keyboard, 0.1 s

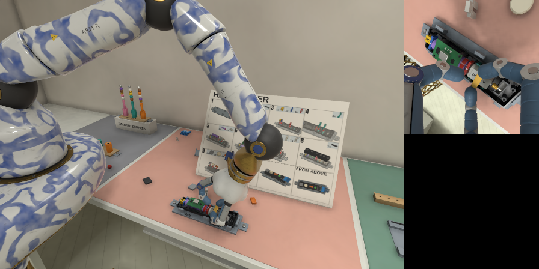R 18 434 442, -40 90 20, 78 44 -44, 26, tips 0 -19 131, 19 7 132, -20 10 133. Base. Camera 467, -1 44 90, 100 2 0

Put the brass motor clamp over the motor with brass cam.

> x15 thumb 0 -1 0 index 2 0 1
